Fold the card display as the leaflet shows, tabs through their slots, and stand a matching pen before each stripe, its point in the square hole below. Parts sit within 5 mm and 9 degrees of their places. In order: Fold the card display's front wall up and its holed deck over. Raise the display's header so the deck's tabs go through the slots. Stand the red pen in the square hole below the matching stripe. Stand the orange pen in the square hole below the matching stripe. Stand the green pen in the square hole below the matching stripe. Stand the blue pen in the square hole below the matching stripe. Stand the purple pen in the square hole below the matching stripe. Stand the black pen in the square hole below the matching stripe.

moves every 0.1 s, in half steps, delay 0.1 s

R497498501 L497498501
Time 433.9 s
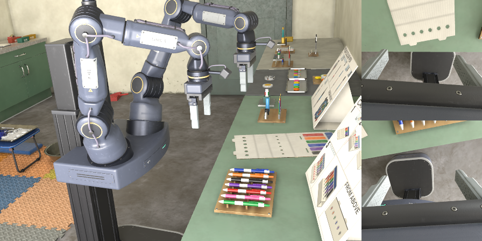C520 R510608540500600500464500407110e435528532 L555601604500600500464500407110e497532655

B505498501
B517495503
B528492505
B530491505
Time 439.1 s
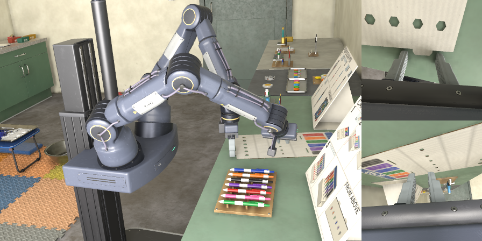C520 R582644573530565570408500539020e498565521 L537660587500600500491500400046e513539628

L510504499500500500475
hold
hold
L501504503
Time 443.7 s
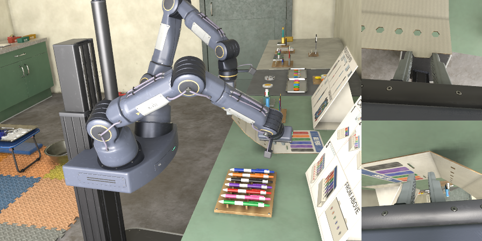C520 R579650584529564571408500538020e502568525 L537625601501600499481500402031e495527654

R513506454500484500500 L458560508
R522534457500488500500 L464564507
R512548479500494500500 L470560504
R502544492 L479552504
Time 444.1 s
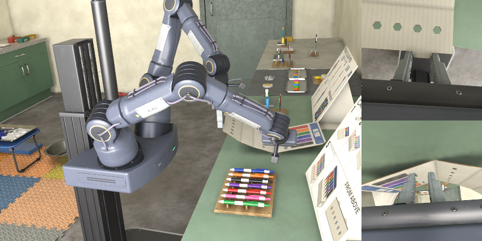C520 R581655577523564574404500529020e504573522 L528640602500600499481500402030e497528651

R499532497 L486544504
R497516501 L495526501
L497510501
hold
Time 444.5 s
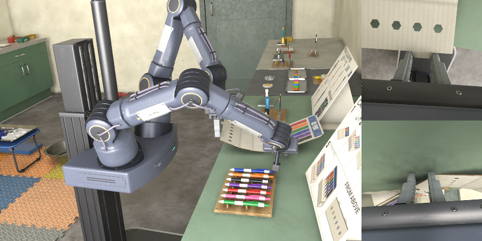C520 R581658576523564574404500529020e505576521 L526647602500600499481500402030e500529647

hold
R487492502497508501500
R473480503497516501500
R456472512500514500500
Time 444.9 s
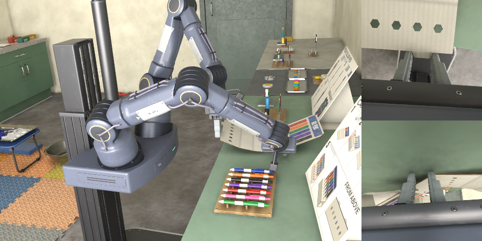C520 R580658576525564572406500533020e504574521 L527647602500600500481500402030e500529647

R443478523500508500500 L497498501
R442488533
R448496537
R463508541
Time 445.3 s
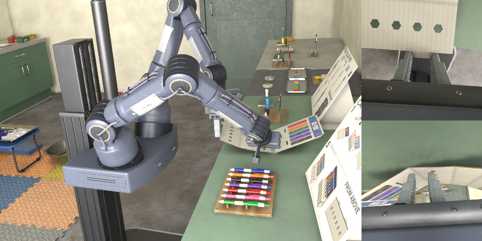C520 R567654583529564571408500538020e496564518 L526646603500600500481500402030e500529647

R478518538
R488522525
R495520509
R497518501
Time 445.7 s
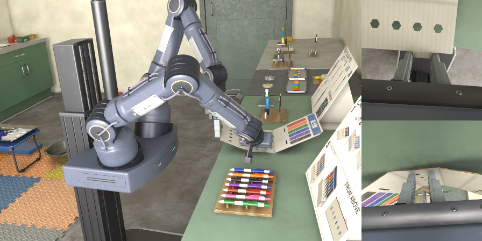C520 R564658588529564571407500538020e498566518 L527647603500600500481500402030e500529647

hold
hold
hold
L510478499500500500500
L524460495500498500500
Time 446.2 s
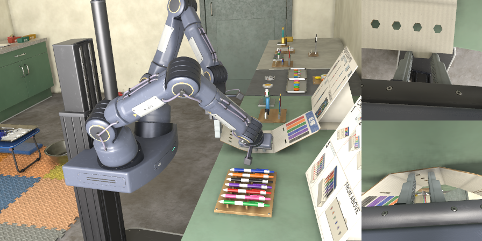C520 R564658588529564571407500538020e498566518 L527647603500600500481500402030e500529647

L536452493
L543450493
L552452491
L554458490
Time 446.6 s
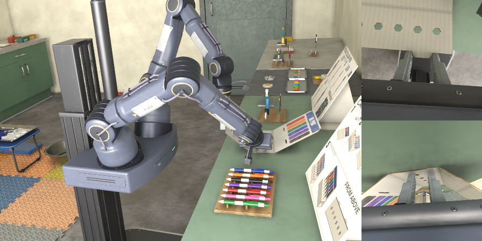C520 R564658588529564571407500538020e498567518 L533638601499600500482500402031e499529650

L560464488
L562472489
L564480489
L564488489
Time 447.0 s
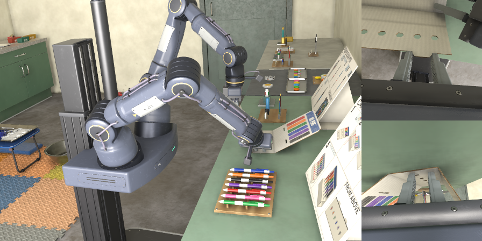C520 R564658588529564571407500538020e498567518 L545629599498600500482500402031e502530649

L564496489
L562504489
L559512490
L552520491
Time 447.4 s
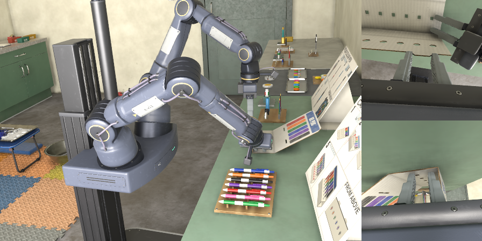C520 R565658588529564571407500538020e498567518 L558627597499600500482500402031e508533645

L546528492
L543536493
L536540493
L528538495501500498511
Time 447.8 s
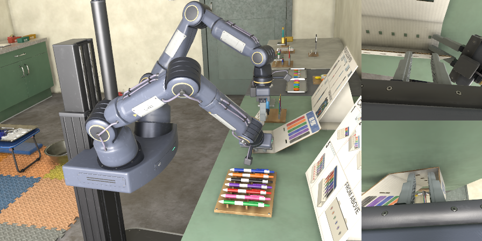C520 R565658588529564571407500538020e498567518 L569632595499600500482500402031e515538640

L515526497
hold
hold
hold
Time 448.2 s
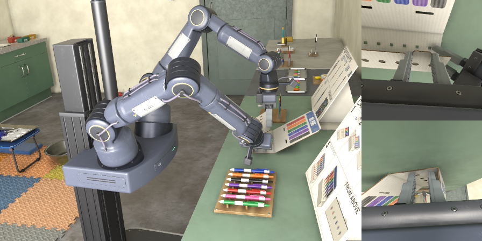C520 R565658588529564571407500538020e498567518 L573637594500600500482500402036e519541637

hold
L496504500498502499505
L496508502494508494500
L497516505493518489506
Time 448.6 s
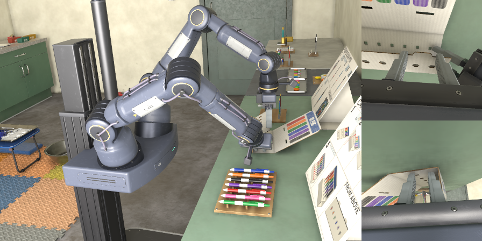C520 R564658588529564571407500538020e498567518 L573637594500600500482500402047e519541638

L496520514489530482500
L493522519486536476506
R498508499 L490518522483538474500
L487516523483540474506
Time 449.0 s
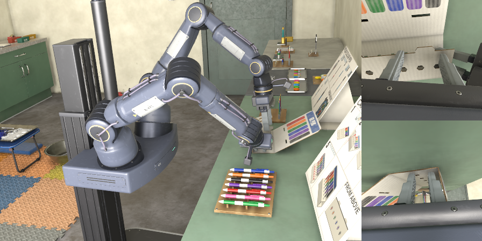C520 R564658588529564571407500538020e498567518 L573641596512599491462496407058e516538644

L486512524485540475500
L484510523485540475503
L486508524485540475500
L489508524483538477500
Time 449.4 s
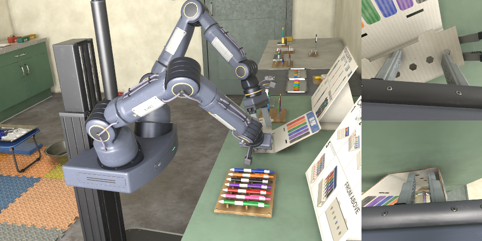C520 R564658588529564571407500538020e498567518 L570643601525593473436495424067e512536656

L490504522486532480500
L493502517490524485500
L495502509
L498502503498504499503
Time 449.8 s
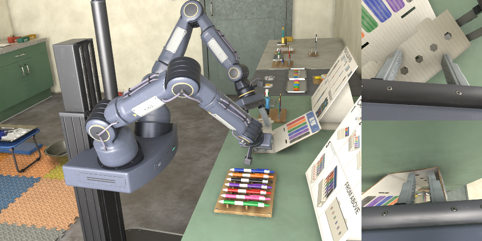C520 R564658588529564571407500538020e498567518 L568644605530585458419500442067e512539670

L498500499499500502503
L498500499500500500503
L498500499500500500503
hold
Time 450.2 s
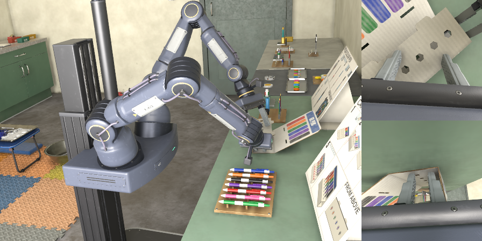C520 R565658588529564571407500538020e498567518 L568645606530585456418500443068e512539671

hold
hold
L497498501500504500500
L496500502500510500500
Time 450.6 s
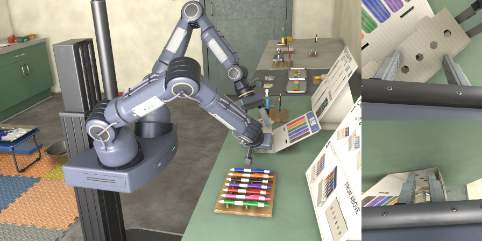C520 R564658588529564571407500538020e498567518 L568645606530585456418500443070e512540671

L497508505499508495500
L498516503499502490500
L499512502500498493500
L500508500499496497500
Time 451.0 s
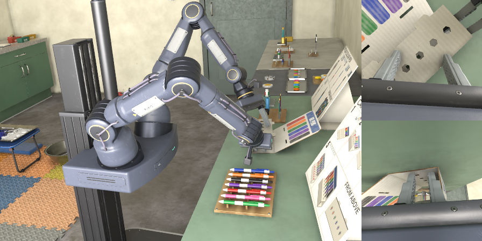C520 R564658588529564571407500538020e498567518 L568646606533583454416504446070e512540673

L504508500500494500500
R499506495497500501491 L504508500500494500500
R500498479
R504488461500500500480 L500508500503498499500
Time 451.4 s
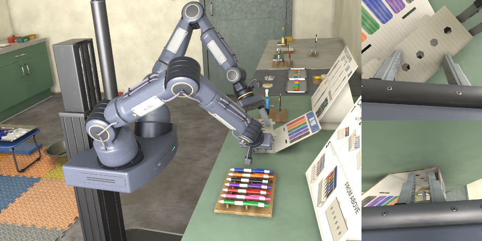C520 R564658587529564571407500538015e498566518 L569646607534582454417503444070e512540673

R526484443500502500500 L499508502503498499500
R549486436500504500500 L497508501
R576490452500506500500
R597494468500508500500
